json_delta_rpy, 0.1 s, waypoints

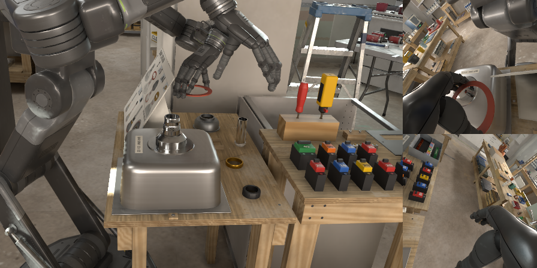R 529 -186 391, -1 0 -100, 100 0 -1, 96, tips 15 -12 123, 21 106 124, 4 106 125, -13 107 122, -28 104 102. L 320 118 244, -1 -2 -100, 49 87 -2, 96, tips 15 14 122, 21 -108 123, 4 -108 124, -13 -105 121, -28 -102 104. Base. Camera 675 -995 623, -25 88 -41, 95 30 7

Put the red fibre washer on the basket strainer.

{"right": {"position": {"x": 0.0, "y": -0.1, "z": 0.0}, "rotation": {"roll": 0.1, "pitch": -0.2, "yaw": 0.0}}, "left": {"position": {"x": -2.6, "y": -33.7, "z": 14.5}, "rotation": {"roll": 0.2, "pitch": -0.2, "yaw": -2.3}, "grip": 0.97, "thumb": {"thumb_x": 0.0, "thumb_y": -4.7, "thumb_z": 2.0}, "index": {"index_x": -0.3, "index_y": 2.8, "index_z": 1.5}, "middle": {"middle_x": 0.1, "middle_y": 1.0, "middle_z": 0.2}, "ring": {"ring_x": 0.2, "ring_y": 2.6, "ring_z": 0.7}, "little": {"little_x": 0.0, "little_y": 0.0, "little_z": 0.2}}, "base": {"forward": 0.0, "left": -0.1, "turn_left": 0.0}}
